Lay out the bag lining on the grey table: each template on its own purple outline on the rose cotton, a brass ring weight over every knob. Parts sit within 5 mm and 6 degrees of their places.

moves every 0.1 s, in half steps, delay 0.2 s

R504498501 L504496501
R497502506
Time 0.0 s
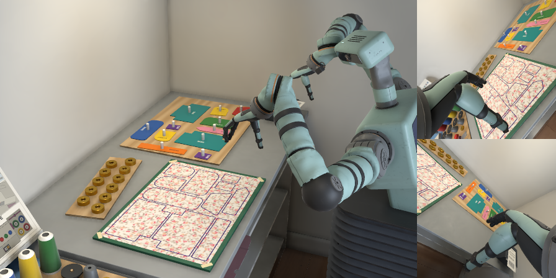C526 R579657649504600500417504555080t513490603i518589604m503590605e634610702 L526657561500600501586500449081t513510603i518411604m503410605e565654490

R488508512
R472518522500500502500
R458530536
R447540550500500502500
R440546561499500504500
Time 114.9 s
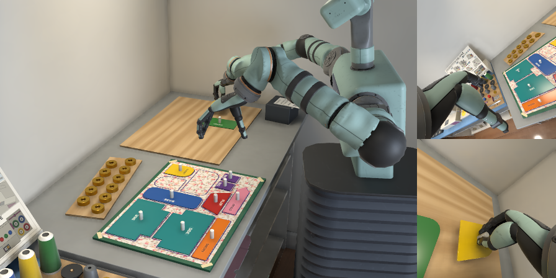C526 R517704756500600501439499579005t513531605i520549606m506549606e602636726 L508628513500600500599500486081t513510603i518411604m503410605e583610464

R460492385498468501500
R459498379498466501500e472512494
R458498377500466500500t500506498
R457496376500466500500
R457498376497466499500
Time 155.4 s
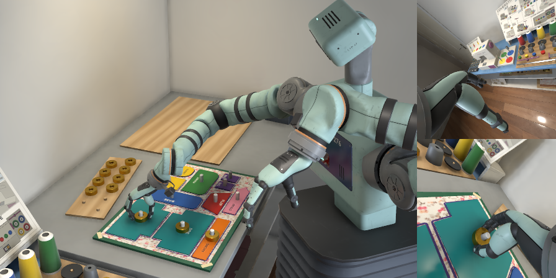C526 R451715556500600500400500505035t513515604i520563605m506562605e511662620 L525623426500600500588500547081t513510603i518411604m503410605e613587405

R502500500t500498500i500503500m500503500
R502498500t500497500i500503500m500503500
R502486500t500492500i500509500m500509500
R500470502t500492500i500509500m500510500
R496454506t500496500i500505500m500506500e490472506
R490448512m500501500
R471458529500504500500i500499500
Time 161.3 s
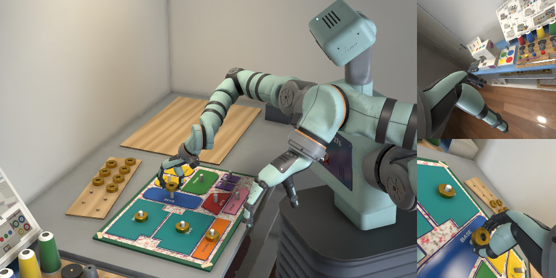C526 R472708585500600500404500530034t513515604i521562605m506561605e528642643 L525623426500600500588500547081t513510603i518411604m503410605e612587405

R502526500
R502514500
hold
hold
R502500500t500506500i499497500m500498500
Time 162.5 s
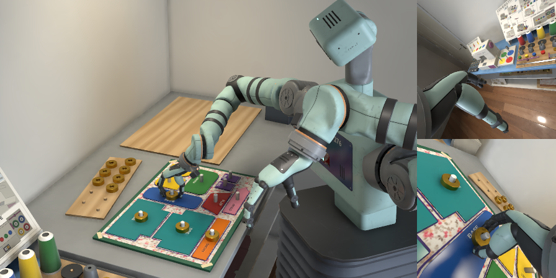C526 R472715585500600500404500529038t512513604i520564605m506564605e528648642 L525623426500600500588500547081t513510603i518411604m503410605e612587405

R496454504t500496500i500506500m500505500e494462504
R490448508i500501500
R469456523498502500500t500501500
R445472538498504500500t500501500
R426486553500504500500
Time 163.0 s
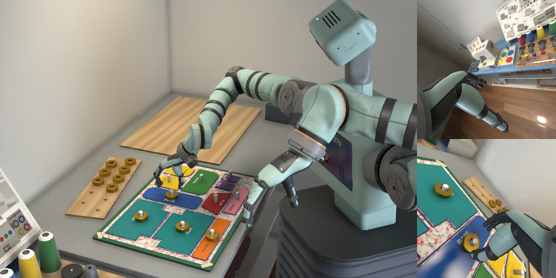C526 R470706587500600500404500530053t512506604i520572605m506572605e528641643 L525623426500600500588500547081t513510603i518411604m503410605e612587405

R412494563500504500500
R407496568500506500500
R407498570502506502500
R407498568502504502500
R407498568500504502500
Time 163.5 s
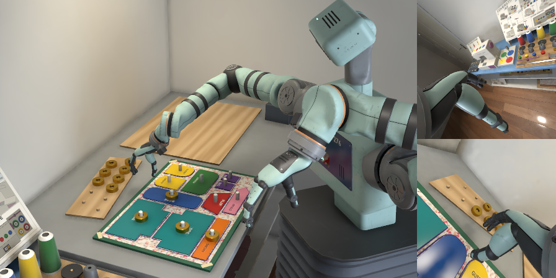C526 R447704602501600499406501534052t512507604i520572605m506572605e525639641 L524623426500600500588500547081t513510603i518411604m503410605e612587405

R407498568500506502500
R410502566502506502500
R422514555502504502500
R438522544
R463522525502502502500
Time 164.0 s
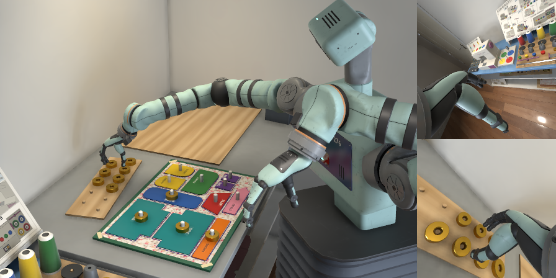C526 R421705619501600499408501538052t512507604i520572605m506572605e515647632 L524623426500600500588500547081t513510603i518411604m503410605e613587405

R484518511
R496510504
hold
hold
hold
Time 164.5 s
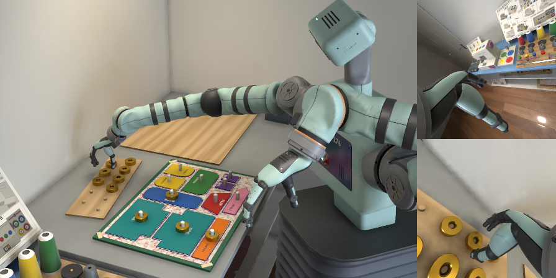C526 R413710624501600499408501539052t512507604i520572605m506572605e507652622 L524623426500600500588500547081t513510603i518411604m503410605e613587405

hold
hold
R504496498
R504494498
hold
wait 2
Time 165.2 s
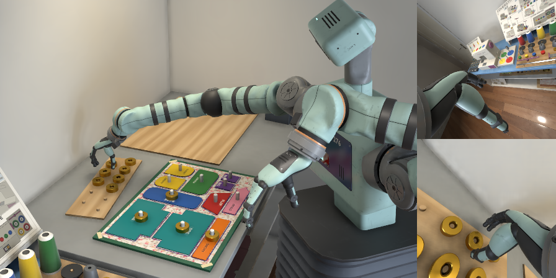C526 R413710624500600500408500539052t512507604i520572605m506572605e508652622 L524623426500600500588500547081t513510603i518411604m503410605e613587405

R502510500500500502500t500505500i500495500m499495500
R502524500
R502528498t500505500i500495500m500495500
R502522500t500505500i500495500m500495500
R504512500t500504500i500495500m500495500
Rt500504500i500494500m500495500
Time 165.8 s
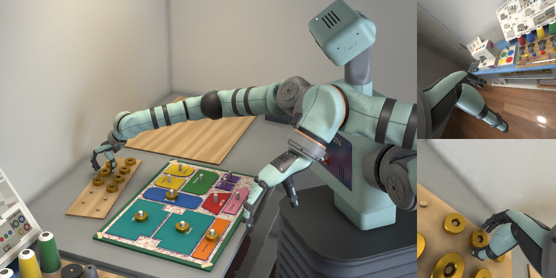C526 R413714624500600500408500539043t512511604i520567605m505567605e507654621 L524623426500600500588500547081t513510603i518411604m503410605e613587405

Rt500499500i500494500m500495500
Rt500499500i499499500m500499500
Rt500505499i499499499m500499499
Rt501511499i499498499m500498499
R502494498t501513498i500496499m500496499
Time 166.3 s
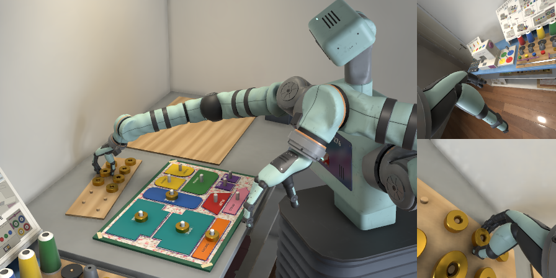C526 R413716624500600500408500539035t512513604i520562605m505562605e507655620 L524623426500600500588500547081t513510603i518411604m503410605e613587405

R502482498i500495499
R502466500i499494499m500494498
R508450498
R520440493500502500500
R542450486m500495499
R567468479500504500500e544466556
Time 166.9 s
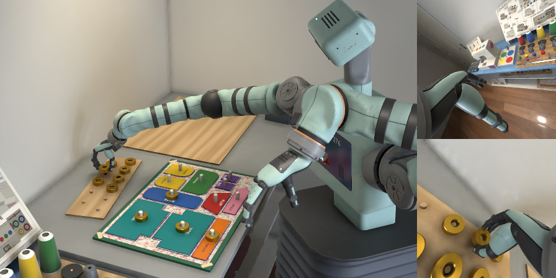C526 R413711624500600500408500539034t513515604i520562605m505562605e508652623 L524623426500600500588500547081t513510603i518411604m503410605e613587405

R591482472500506500500
R607492468500508498500
R613496466498508498500
R615498464498508498500
R615498464500506498500
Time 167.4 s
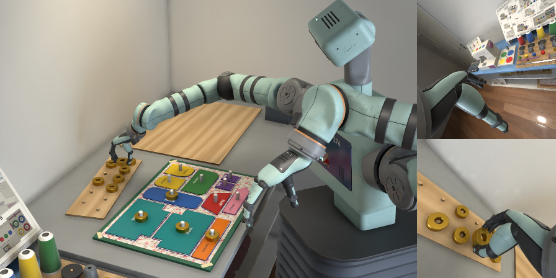C526 R436703618499600501410499544034t513515604i520562605m505562605e524639641 L524623426500600500588500547081t513510603i518411604m503410605e613587405

R611498466500506498500
R597502470498506498500
R577506475498506498500
R549508484
R526508493
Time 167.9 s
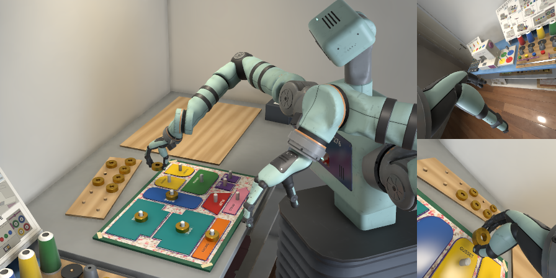C526 R462704611499600500413499549034t513515604i520562605m505562605e533628646 L525623426500600500588500547081t513510603i518411604m503410605e612587405

hold
R504500500500500498500
hold
hold
R502502498
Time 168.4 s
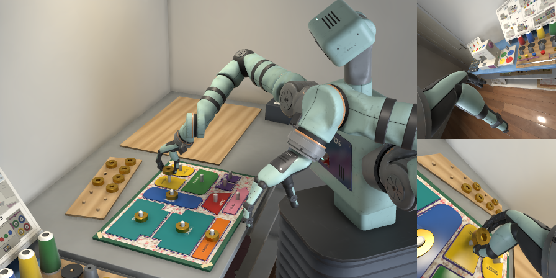C526 R469706609500600500414500550034t513515604i520562605m505562605e534627646 L524623426500600500588500547081t513510603i518411604m503410605e612587405

R502510500
R502520500
R502528500
R502528500t499511499
R504526500
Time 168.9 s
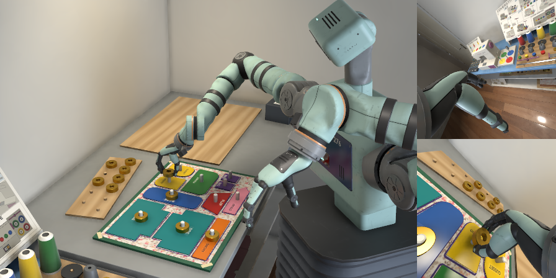C526 R469709609500600500414500550034t513515604i520562605m505562605e533630646 L524623426500600500588500547081t513510603i518411604m503410605e612587405

R502514500
hold
hold
hold
R502498500t501506499i500497500m500497499
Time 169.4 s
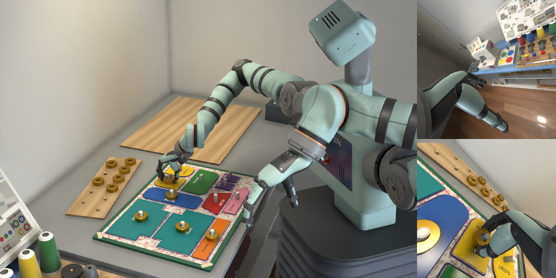C526 R469715609500600500414500550034t511515605i520561605m505562605e533636646 L525623426500600500588500547081t513510603i518411604m503410605e612587405

R502500500t501500500i500500501m500499500
Rt500499500i500501500m500501500
Rt500498500i500502500m500502500
Rt500498500i500503500m500503500
R502498500t500497500i500503500m500503500
R502486500t500492500i500509500m500508500
R502468500t501492500i500511500
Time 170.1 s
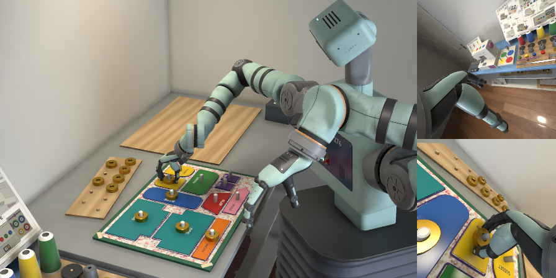C526 R469715609500600500414500550038t511513605i520563605m505564605e533636646 L525623426500600500588500547081t513510603i518411604m503410605e612587405

R496454504t501496500i500506500
R488448508i500501500
R465458521t501501500
R441474536
R420488551500498502500
